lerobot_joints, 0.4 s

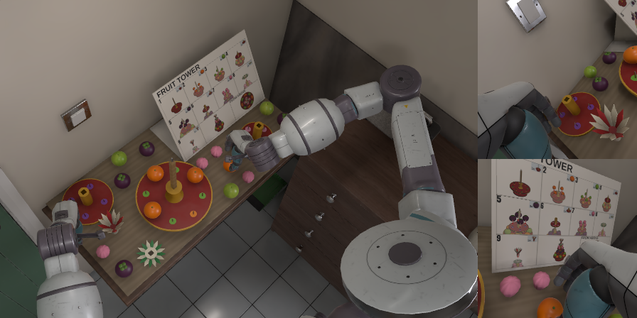R joints 115 49 -111 120 -136 79 -56, 689 -179 97, 11 17 -98, 79 -62 -2, 56, tips 22 20 153, 29 97 155, 5 97 155. L joints 80 58 -51 93 72 -64 3, 801 361 173, 0 0 -100, -91 42 0, 56, tips 21 -20 153, 29 -96 154, 6 -96 154. Torso joints 489. Base. Camera 193 463 1577, 28 -39 -88, -70 -71 9
{"right_j1.pos": 114.7, "right_j2.pos": 48.7, "right_j3.pos": -111.2, "right_j4.pos": 119.8, "right_j5.pos": -136.0, "right_j6.pos": 79.2, "right_j7.pos": -56.5, "right_grip.pos": 47, "right_thumb_x.pos": 21.6, "right_thumb_y.pos": 19.8, "right_thumb_z.pos": 153.3, "right_index_x.pos": 29.4, "right_index_y.pos": 96.6, "right_index_z.pos": 154.7, "right_middle_x.pos": 5.5, "right_middle_y.pos": 96.6, "right_middle_z.pos": 154.6, "left_j1.pos": 79.7, "left_j2.pos": 57.9, "left_j3.pos": -51.1, "left_j4.pos": 93.0, "left_j5.pos": 72.0, "left_j6.pos": -64.4, "left_j7.pos": 3.3, "left_grip.pos": 47, "left_thumb_x.pos": 21.4, "left_thumb_y.pos": -20.0, "left_thumb_z.pos": 153.1, "left_index_x.pos": 29.5, "left_index_y.pos": -96.0, "left_index_z.pos": 154.5, "left_middle_x.pos": 5.5, "left_middle_y.pos": -96.3, "left_middle_z.pos": 154.1, "t1.pos": 489.3, "forward.pos": 0.0, "left.pos": 0.0, "turn_left.pos": 0.0}

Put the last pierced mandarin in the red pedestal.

{"right_j1.pos": 113.8, "right_j2.pos": 48.6, "right_j3.pos": -111.4, "right_j4.pos": 119.1, "right_j5.pos": -136.9, "right_j6.pos": 78.6, "right_j7.pos": -56.3, "right_grip.pos": 53, "right_thumb_x.pos": 21.5, "right_thumb_y.pos": 15.8, "right_thumb_z.pos": 153.3, "right_index_x.pos": 29.4, "right_index_y.pos": 99.6, "right_index_z.pos": 154.7, "right_middle_x.pos": 5.5, "right_middle_y.pos": 99.6, "right_middle_z.pos": 154.6, "left_j1.pos": 79.7, "left_j2.pos": 57.9, "left_j3.pos": -51.1, "left_j4.pos": 93.0, "left_j5.pos": 72.0, "left_j6.pos": -64.4, "left_j7.pos": 3.3, "left_grip.pos": 47, "left_thumb_x.pos": 21.6, "left_thumb_y.pos": -19.9, "left_thumb_z.pos": 153.1, "left_index_x.pos": 29.5, "left_index_y.pos": -95.9, "left_index_z.pos": 154.5, "left_middle_x.pos": 5.6, "left_middle_y.pos": -95.5, "left_middle_z.pos": 154.0, "t1.pos": 489.3, "forward.pos": 0.0, "left.pos": 0.0, "turn_left.pos": 0.0}
